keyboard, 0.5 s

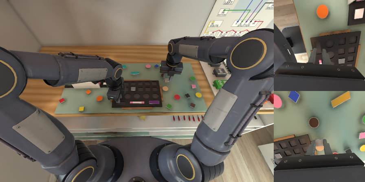R 180 548 447, 0 100 0, 99 0 -13, 25. L -97 550 314, 0 100 0, 21 0 98, 19. Base. Head -1 56. Camera 610, 0 83 55, 100 0 0

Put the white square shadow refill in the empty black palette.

R> a108 r4 s1 q3 x6 L> a121 r2 w4 e14 z19
